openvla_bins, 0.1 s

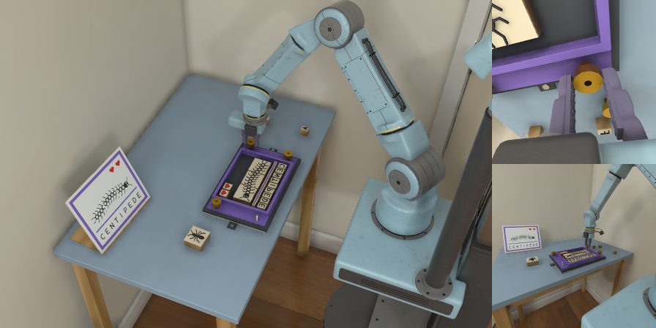R 26 -66 1846, 0 70 72, -92 -29 28, 25. Base. Camera 1331, 0 -70 -72

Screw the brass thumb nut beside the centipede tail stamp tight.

127 129 127 128 159 160 2 128 128 128
